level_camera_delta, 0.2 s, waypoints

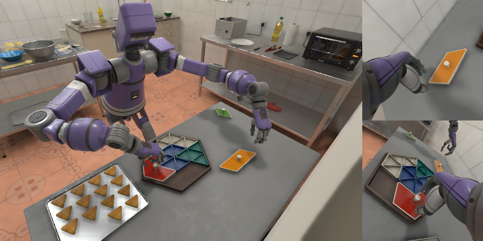R -113 644 530, 1 100 0, 93 -1 36, 44, tips 15 18 124, 24 77 125, 7 76 125, -10 40 66. L 359 615 662, -1 100 0, -20 -1 98, 34, tips 15 -22 124, 24 -71 126, 7 -71 125, -10 -40 66. Base. Camera 1602, 1 62 79, 100 -2 0

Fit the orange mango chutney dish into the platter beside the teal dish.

R467480480500516500506t500497500i500503500m500503500r500500500 L466516471500500500499t500500500i500500500m500500500r500500500 B500500500
